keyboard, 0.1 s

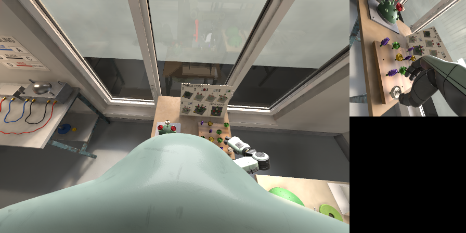R 411 852 227, 24 95 17, -55 -1 84, 54, tips 19 20 148, 31 92 150, 8 93 150, -13 48 79. Base. Camera 943, 0 87 49, 100 0 0

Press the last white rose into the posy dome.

> d4 f3 s2
